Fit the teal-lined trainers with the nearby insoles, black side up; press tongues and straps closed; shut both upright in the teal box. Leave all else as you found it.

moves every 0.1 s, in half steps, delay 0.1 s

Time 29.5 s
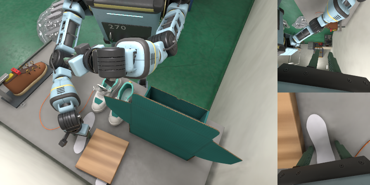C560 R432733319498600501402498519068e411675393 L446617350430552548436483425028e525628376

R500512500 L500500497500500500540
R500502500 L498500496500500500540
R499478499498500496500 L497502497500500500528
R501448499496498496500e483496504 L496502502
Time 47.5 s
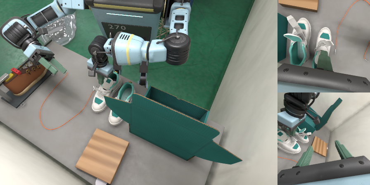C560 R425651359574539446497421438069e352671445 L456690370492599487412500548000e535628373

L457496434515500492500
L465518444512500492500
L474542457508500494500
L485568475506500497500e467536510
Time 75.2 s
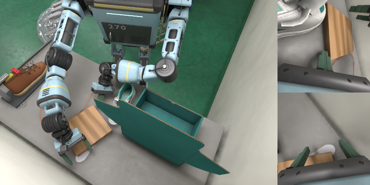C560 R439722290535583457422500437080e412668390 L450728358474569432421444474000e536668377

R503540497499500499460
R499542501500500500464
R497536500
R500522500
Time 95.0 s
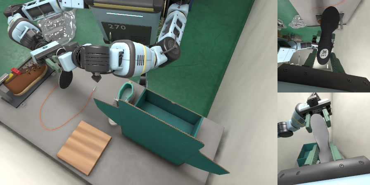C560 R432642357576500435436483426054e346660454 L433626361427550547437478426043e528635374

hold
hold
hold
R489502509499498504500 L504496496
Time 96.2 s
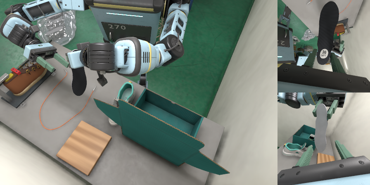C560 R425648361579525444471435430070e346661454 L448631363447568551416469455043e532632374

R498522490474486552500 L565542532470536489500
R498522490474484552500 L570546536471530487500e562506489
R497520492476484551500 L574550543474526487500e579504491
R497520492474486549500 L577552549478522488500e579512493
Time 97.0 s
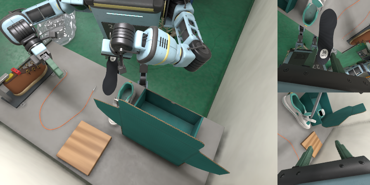C560 R424657356558558443545419463070e349660442 L480653382477590536403476498043e562636372

R495516487476486551500 L566554558488508489500e557518509
R495518487473486551500 L565556559488508489500
R494518489473486551500 L564556561490508491500
R494512492481488539500 L549542547493506493500
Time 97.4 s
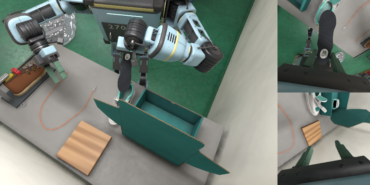C560 R422661354541565436577437485070e350659437 L494666396486595528402483506043e574640374

R497504494491494519500 L524520522496502496500
hold
hold
hold
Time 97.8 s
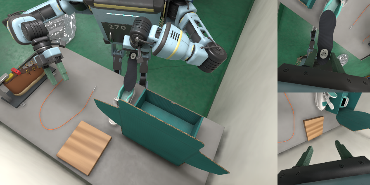C560 R422661353537566434582444490070e351659436 L497668398488596526401485507043e576641375

hold
hold
hold
hold
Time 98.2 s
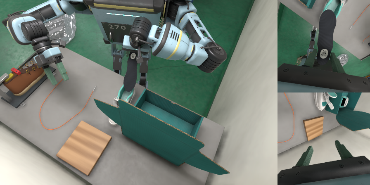C560 R422661353537566434582444490070e351659436 L497668398488596526401485507043e576641374

L500514500504504504500
L499528499509508508500
L498544493
L498552487
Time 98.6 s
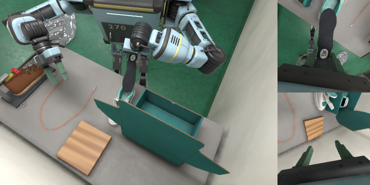C560 R422661353537566434582443489070e351659436 L497672398485594531402482510043e577644375

L495556485
L493554480499498499500
L492554476496498499500
L490552472493500502500
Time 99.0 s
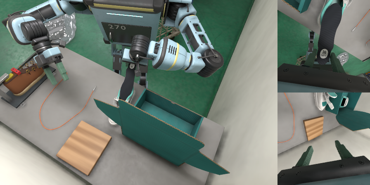C560 R422661353537566434582443489070e351659436 L495686393486594530402482510043e578653376

L489550471489506503500
L489550471483510504500
L487546472480516501500
L487540472477520495500
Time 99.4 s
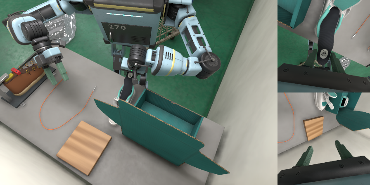C560 R422661353537566434582444489070e351659436 L493697387486597520404482519043e576657376

L489534471477520493500
L487530469480518492500
L487528464483514492500
L485526460487510494500
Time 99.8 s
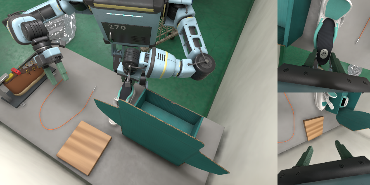C560 R422661353537566434582444489070e351659436 L490704380493600507406491534043e570658375

L484526455488508495500e476494494
L484524458490508496500
L489514474494504497500
hold
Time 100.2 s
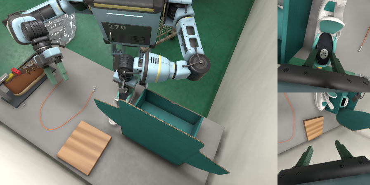C560 R422661353537566434582443489070e351659436 L487708372497600501408497539043e565657374

hold
hold
hold
L500500500500500500514
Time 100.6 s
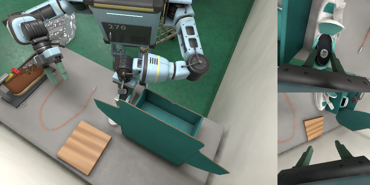C560 R422661353537566434582443490070e351659436 L487708372497600501408497539043e565657374

hold
hold
hold
L500496500
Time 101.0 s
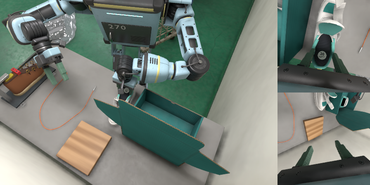C560 R422661353537566434582443489070e351659436 L487708372497600501408497539057e565657374

L501474501500494497500
L502452504500490494500
L502464504
L500488503
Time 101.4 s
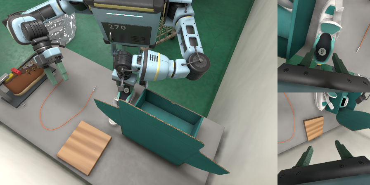C560 R422661353537566434582443490070e351659436 L487701373499600500406499535057e564653373

hold
hold
L501500501500500500460
L504502504500502500460
L506504505500502500460
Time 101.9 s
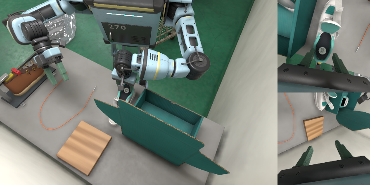C560 R422661353537566434582443489070e351659436 L487701373500600501406499535048e565653373

L506506505500502500460
L504514504
L504528504
L503546506
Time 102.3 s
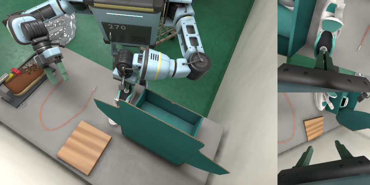C560 R422661353537566434582443490070e351659436 L488704374499600501407499537000e566655373

L503560506
L502566507
L503562508e502526507
L503554508
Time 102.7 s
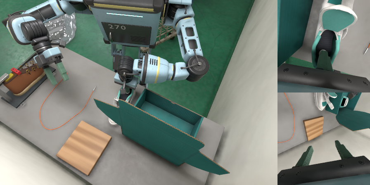C560 R422661353537566434582443489070e351659436 L489717376500600501407499537000e566662375

L503544508
L503536506
L501522501
L499476499497500500500
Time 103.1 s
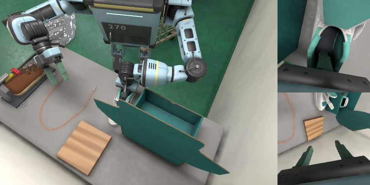C560 R422661353537566434582443490070e351659436 L490726377499600501407499537000e567666376

L497430494496500502500
L494404489496500502500
L494402486496500502500e496444486
L488404481493500502500e491442486
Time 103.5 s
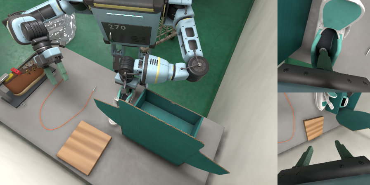C560 R422661353537566434582443490070e351659436 L489711375499600498407500537000e567657374

L485414478493500502500e485450489
L489448485
L497482494
hold
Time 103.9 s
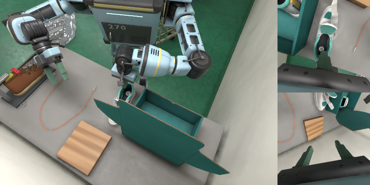C560 R422661353537566434582443490070e351659436 L487696372497600494407500536000e565650372

hold
L506542508513502495500
L512582519528504490500
L517600529535502486500
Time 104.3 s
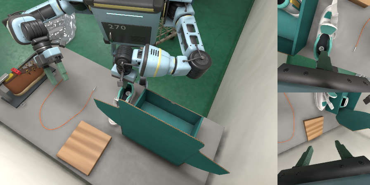C560 R422661353537566434582443490070e351659436 L488702373500600501407500537000e564655373

L517590537533500487500
L518564546525500490500
L519532550515500492500e507520507
L522512553508500497500e517508505
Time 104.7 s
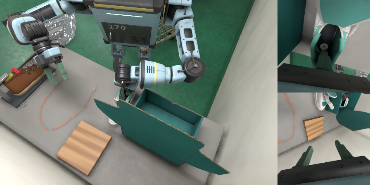C560 R422661353537566434582443489070e351659436 L491718382509597522407500538000e564664375

L521498549500500500500
L506472514487500505500
L489440474475500510500
L478418453469500513500
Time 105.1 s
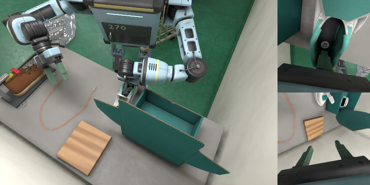C560 R422661353537566434582443490070e351659436 L494715387507598518407500538000e567661375

L478416453469500513500
L486446471482500508500
L495482490
hold
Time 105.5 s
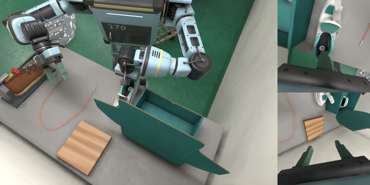C560 R422661353537566434582443490070e351659436 L490701380500600501407499538000e567654373

L500500500
L496496496497500500500
L479478470492500503500
L459458441486500506500
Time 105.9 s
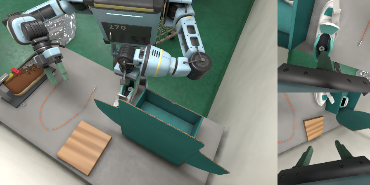C560 R422661353537566434582444489070e351659436 L488699377499600498408500538000e565653373

R500500500 L450454427483500506500e466462490
L450462425485502505500e463466493
L457484426490502505500e463484496
L464506432e467498497
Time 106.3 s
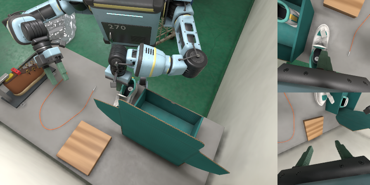C560 R422661353537566434582443490070e351659436 L478691361495599488408500539000e557646371

L478534459
L492544488497500500500
L509532517493500502500
L519508536489500506500
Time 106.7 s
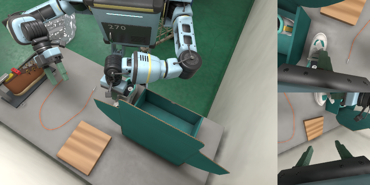C560 R422661353537566435582443489070e351659436 L476698357494599486408500539000e555650371

L523498543489500506500
L526496545490500505500
L528502544489498503500
L529508543489498503500
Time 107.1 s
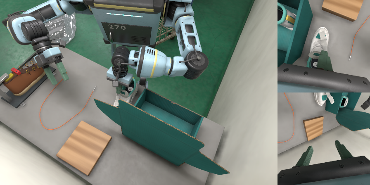C560 R422661353537566434582443490070e351659436 L481698366490597477408500538000e563651372

L529518540492500503500
L526526537492500503500
L523536531492500503500e523516507
L517532523
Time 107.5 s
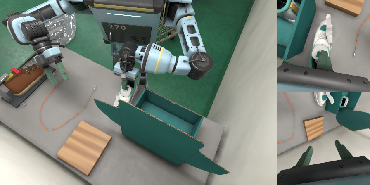C560 R422661353537566434582443490070e351659436 L487703375487595470408500538000e569654374

L504488493504500498500
L491444462517500494500
L479434437521500492500
L469450424521500492500
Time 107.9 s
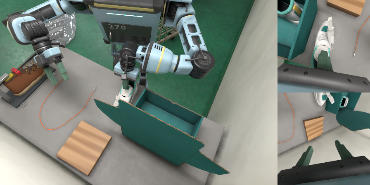C560 R422661353537566434582444489070e351659436 L486697370490597477408500538000e569652373

L465470414518500492500
L463484407514502494500
L463496404508502497500e440486494
L464510408504500498500e440492497
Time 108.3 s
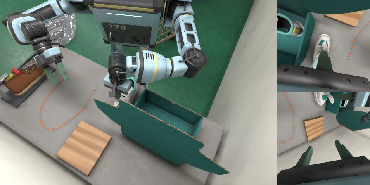C560 R422661353537566434582444489070e351659436 L478692348495599490408500539000e555646371

L473540435e456512501
L486572465e476532503
L496594486e492546506
L501594499e499548507
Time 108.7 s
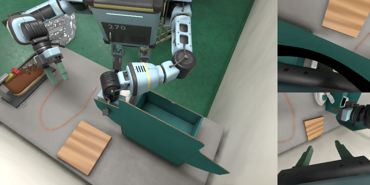C560 R422661353537566434582443490070e351659436 L474705339496600491408500539000e548651372

L505542510
L509486517
L512454522500500500500
L517456523
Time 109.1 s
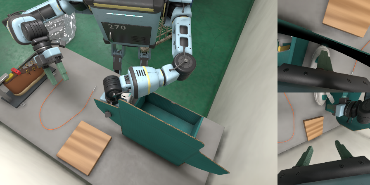C560 R422661353537566434582443490070e351659436 L476706342496599491408500539000e551653372

L521460524503500500500
L524466527504500498500
L527474533
L531484537501500499500
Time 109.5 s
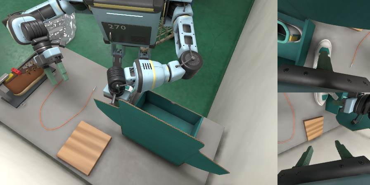C560 R422661353537566434582443490070e351659436 L481699348496600492408500539000e557650372

L533494538500500500500
L532502540496500502500e541500505
L527508538492500503500e543502506
L524514536486500506500e544508508
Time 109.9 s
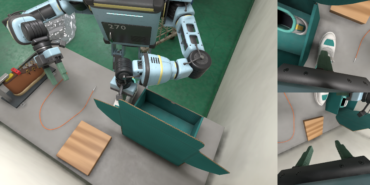C560 R422661353537566434582443490070e351659436 L488699356495599489408500539000e566650373

L520522532479500508500
L514530529478500510500
L510538522479500508500
L504536517483500506500
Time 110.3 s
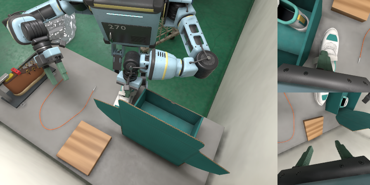C560 R422661353537566434582443490070e351659436 L491705363489596473408500539000e574654375

L497488521494500503500
L493442534507500498500
L493438561513500495500e477462490
L495460580514500494500
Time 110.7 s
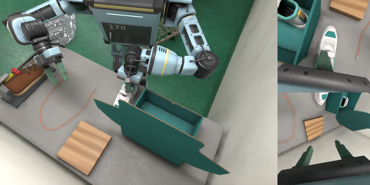C560 R422661353537566434582443490070e351659436 L490697371489596474408499539000e572651374

L498480555
hold
hold
hold
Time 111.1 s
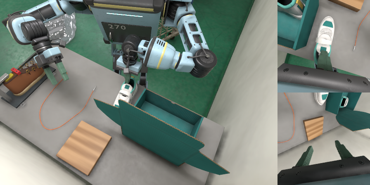C560 R422661353537566435582443489070e351659436 L490695378490597478408500539000e570649373

hold
hold
L500500500
L499500501
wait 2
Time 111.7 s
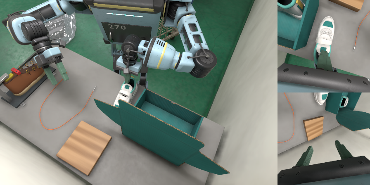C560 R422661353537566434582443489070e351659436 L490695378490597478408500539000e570649373

hold
L498504493500500500540
L498510487500500500540
L496514486499500501540
L496512486497500500540
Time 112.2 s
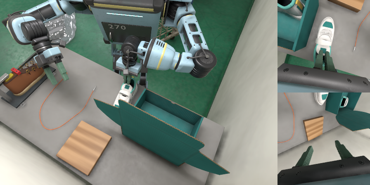C560 R422661353537566434582443490070e351659436 L489696377490597478408500539015e570650373

L496512486497500500540
L495512487499500501540
L496514486499498501540
L496520486497498500532
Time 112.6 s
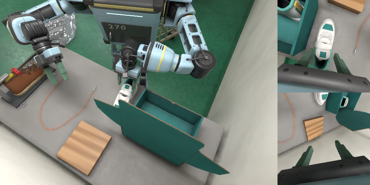C560 R422661353537566434582443489070e351659436 L488699373489597476408499538079e570652374

L495540487
L494560489
L495572487
L497574489e499534507
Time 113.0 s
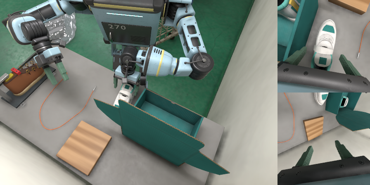C560 R422661353537566434582443489070e351659436 L487709371490596475407500538104e569659375

L497564492
L495550493
L498528496
hold
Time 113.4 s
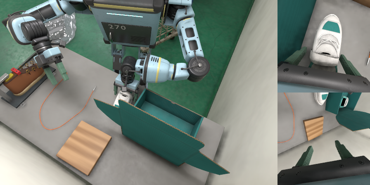C560 R422661353537566434582443489070e351659436 L486722369490596475407500538104e569664376

L500500500499500501500
L500500500
hold
hold
